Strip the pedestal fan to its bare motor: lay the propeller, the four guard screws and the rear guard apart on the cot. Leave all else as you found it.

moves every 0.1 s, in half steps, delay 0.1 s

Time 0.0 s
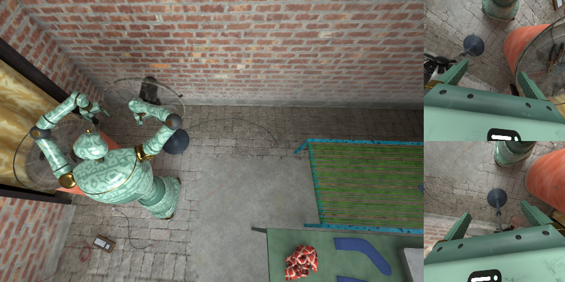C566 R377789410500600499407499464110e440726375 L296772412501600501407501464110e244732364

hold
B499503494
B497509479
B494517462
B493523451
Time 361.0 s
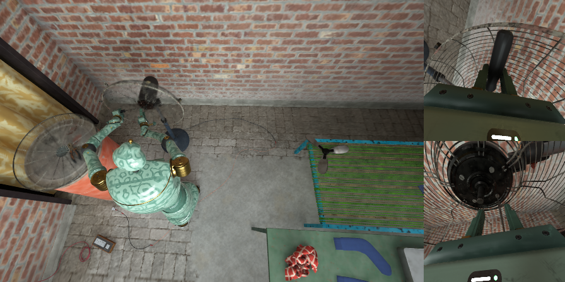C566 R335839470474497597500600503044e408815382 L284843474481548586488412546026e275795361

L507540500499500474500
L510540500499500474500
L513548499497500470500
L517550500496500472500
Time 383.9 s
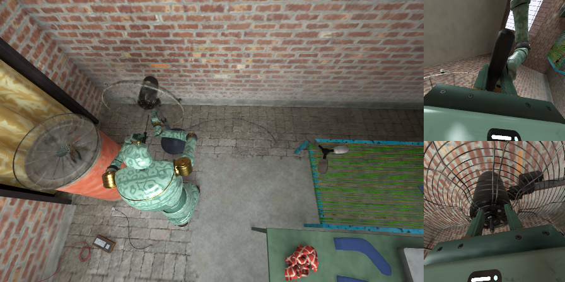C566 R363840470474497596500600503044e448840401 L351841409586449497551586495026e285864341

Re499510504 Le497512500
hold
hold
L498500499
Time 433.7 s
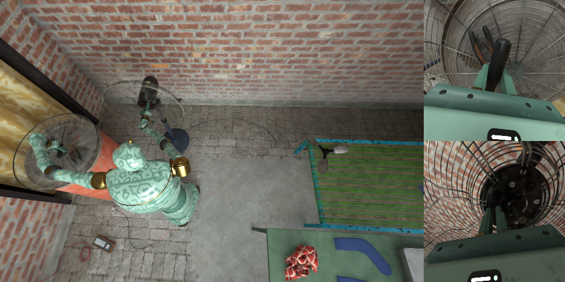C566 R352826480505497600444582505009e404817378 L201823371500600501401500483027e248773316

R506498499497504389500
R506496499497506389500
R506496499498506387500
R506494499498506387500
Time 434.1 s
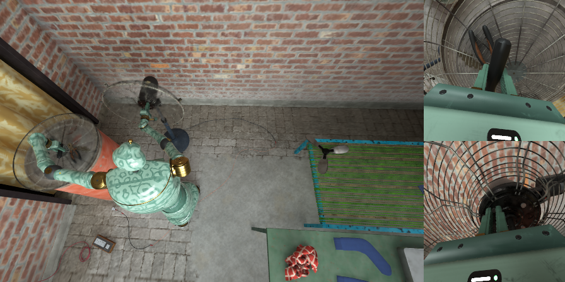C566 R352827480505497600522597501009e405816379 L201823371500600501401500483027e248773316

R506494499498506387500e507490510
R506494499497506389500
R506492499497506389500
R506492499498504387500
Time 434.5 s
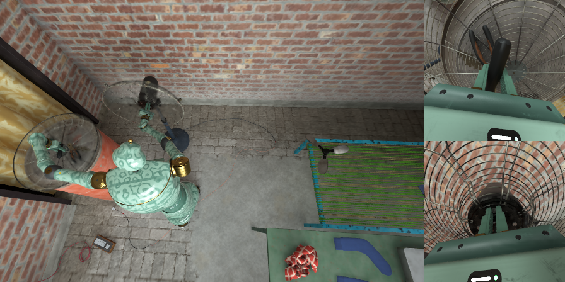C566 R352827480505498600582557497009e406815381 L201823371500600501401500483027e248773316

R503492500498504387500
R503492500498506390500
R503490500497506389500
R501492498498504387500
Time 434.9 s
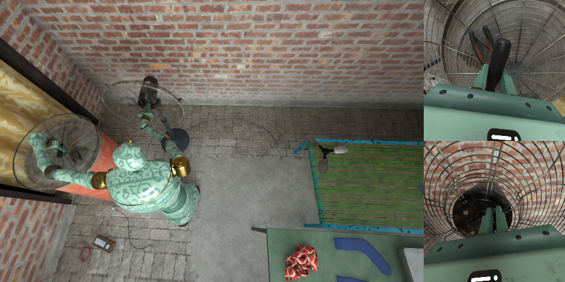C566 R352827480505498600594467494009e407813382 L201823371500600501401500483027e248773316

R501492498498504387500
R500492500498504387500
R500492500497504389500
R500492500497504389500
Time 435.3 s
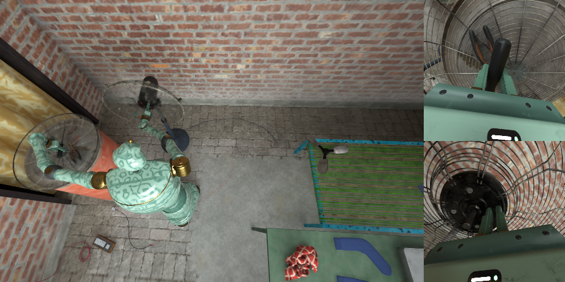C566 R353827480506498600538408496009e407812384 L201823371500600501401500483027e248773316

R500494500498502397500
R500494500500500436500
R500496500499500477500
hold
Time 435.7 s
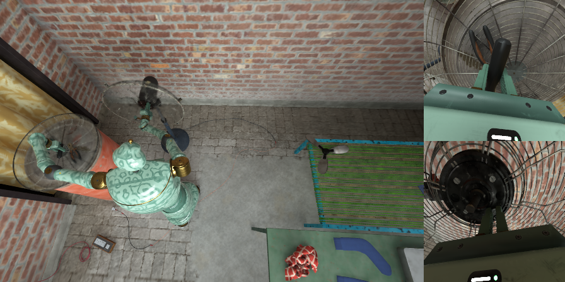C566 R353827480505497600480402498009e408811385 L201823371500600501401500483027e248773316

R500496500502500501500
hold
hold
R498496499503498547510
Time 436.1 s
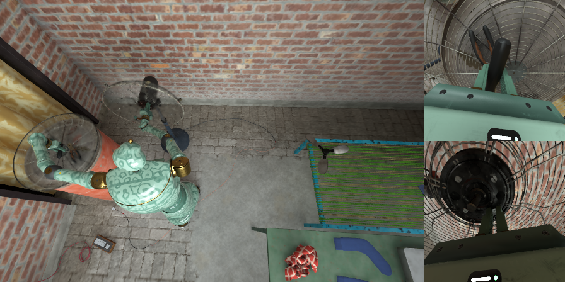C566 R353827480505497600479402498009e408811385 L201823371500600501401500483027e248773316

R498496499503496594509e497500498
R500498500505494612500
R501498498505496612500
R501500498506496611500
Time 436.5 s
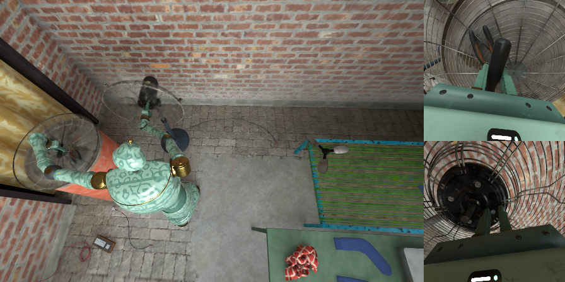C566 R353826480505497600542410495018e407812384 L201823371500600501401500483027e248772316

R500500500505496612500
R501500498503496611500
R501498498506496611500
R501500498506496611500
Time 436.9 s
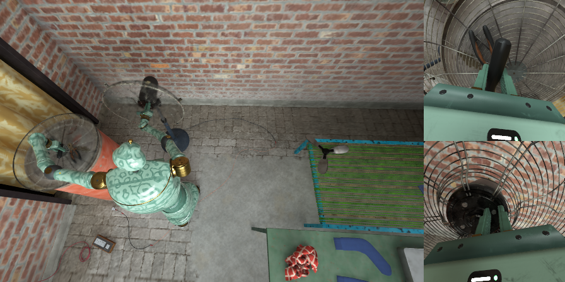C566 R352826480505497600592461494018e407813382 L201823371500600501401500483027e248772316

R500500500506496611500
R501498498505496612500
R501498498505496612500
R503498500505494612500
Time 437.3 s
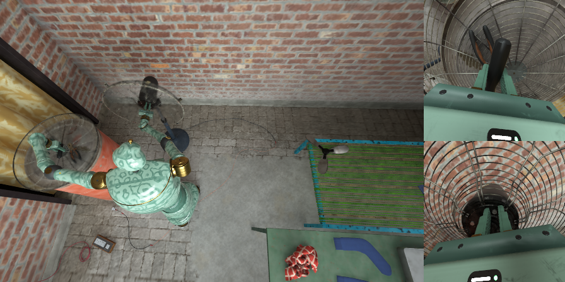C566 R352826480506497600585552497018e405815380 L201823371500600501401500483027e248772316

R501500498506494611500
R501500498504496610500
R500498500503496611500
R500498500505496612500
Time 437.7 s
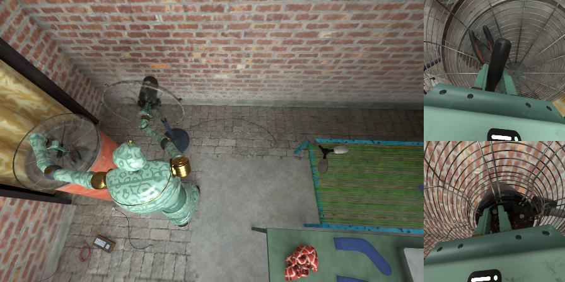C566 R353826480505497600529596502018e405816379 L201823371500600501401500483027e248772316

R501500498505496612500
R501500498503496611500
R501498498503494611500
R500498500506496611500
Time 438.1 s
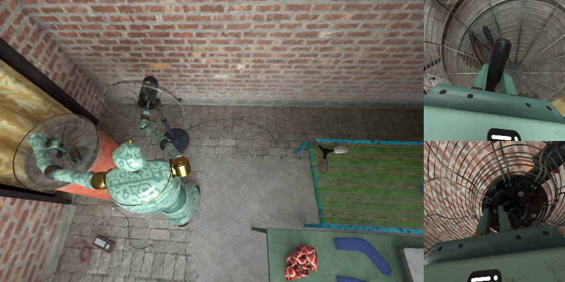C566 R353826480506497600448585505018e404817378 L201823371500600501401500483027e248772316

R500500500505496612500
R498498499505496612500
R501498498505496612500
R501500498506494611500
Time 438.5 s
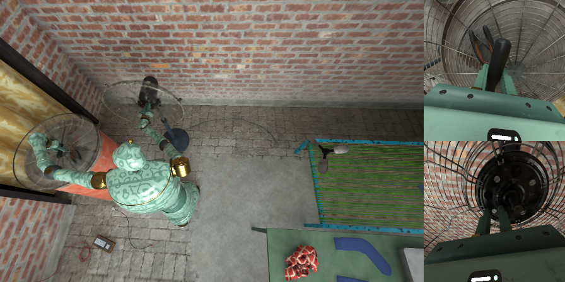C566 R352826480505497600402519506018e403817377 L201823371500600501401500483027e248772316

R501500498505496602500
R501498498503498564500
R500498500501498523500
hold
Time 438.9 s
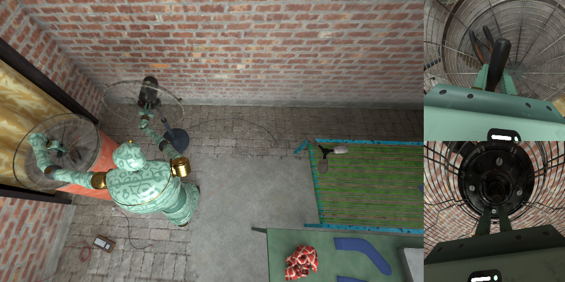C566 R352826480505497600413450503018e402818376 L201823371500600501401500483027e248772316

R501498498500500500500
R501498498
hold
R501498498500500493482
R501498498499502454500
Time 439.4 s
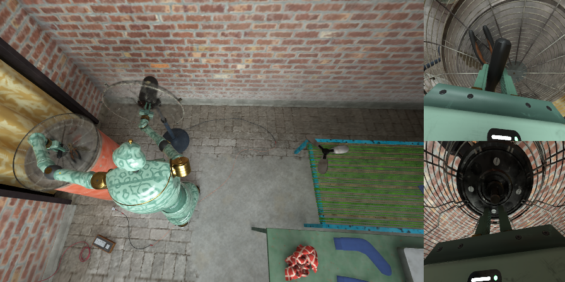C566 R352826480505497600413451503015e402818376 L201823371500600501401500483027e248772316

R500498500498504412500
R500498500496504390500e507496510
R501498498494504389500
R503498500497504389500
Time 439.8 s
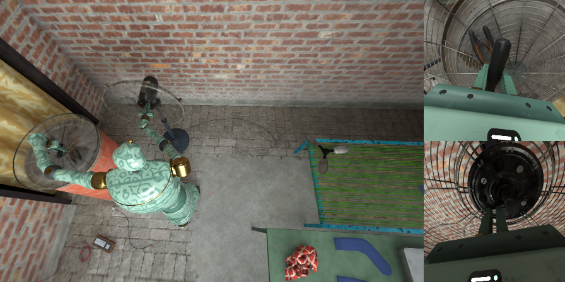C566 R352826480505497600401513505009e404818377 L201823371500600501401500483027e248773316

R503498500497504389500
R503498500497506389500
R503498500497506389500
R503498500495506388500
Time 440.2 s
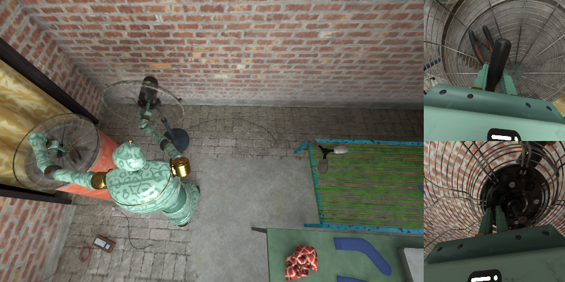C566 R352826480505497600435576505009e404817378 L201823371500600501401500483027e248773316

R504496498495506388500
R504496498497504389500
R504496498497504389500
R506494499497506389500
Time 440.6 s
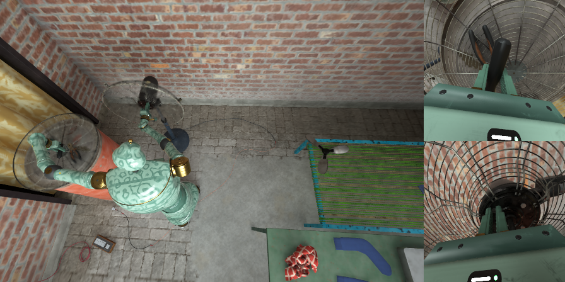C566 R352827480505498600523597501009e405816379 L201823371500600501401500483027e248773316

R506494499497506389500
R504494498498504387500
R504494498498504390500e506490512
R504492498498504390500
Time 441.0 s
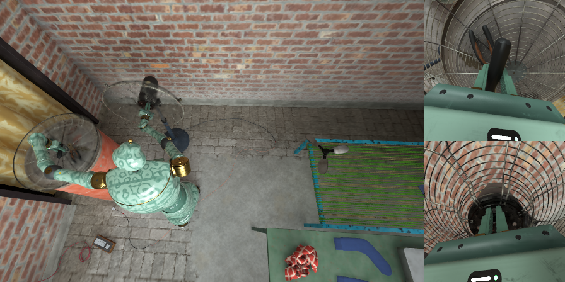C566 R352827480505498600588548497009e406815381 L201823371500600501401500483027e248772316

R503492500498506387500
R503492500498506387500
R503492500497504389500
R503492500498504390500
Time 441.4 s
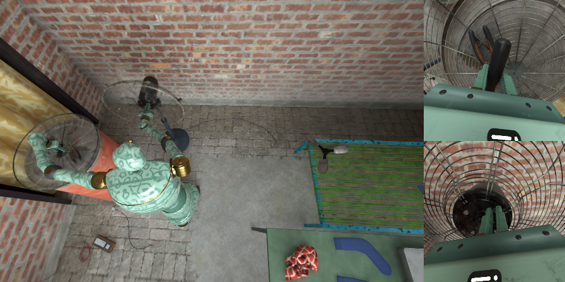C566 R352827480505498600594467494009e407814382 L201823371500600501401500483027e248772316

R503492500498504387500
R503492500497504389500
R501492498497504389500
R501494498498504390500
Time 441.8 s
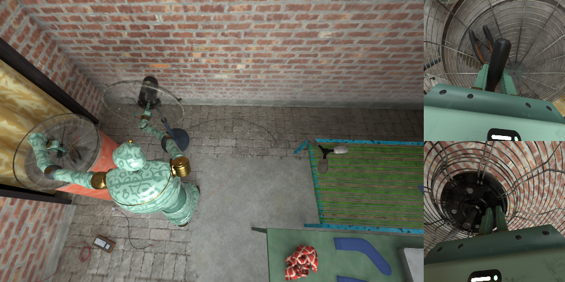C566 R352827480505498600538408496009e408812384 L201823371500600501401500483027e248772316

R500494500498504397500
R500494500498502434500
R500494500500500476500
hold
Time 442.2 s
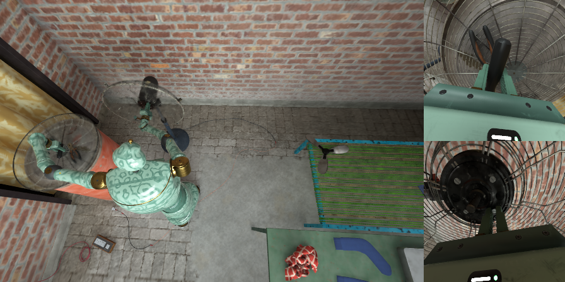C566 R352827480505498600479402499009e408811385 L201823371500600501401500483027e248772316

R500496500502500501500
hold
hold
R500496500502498548510
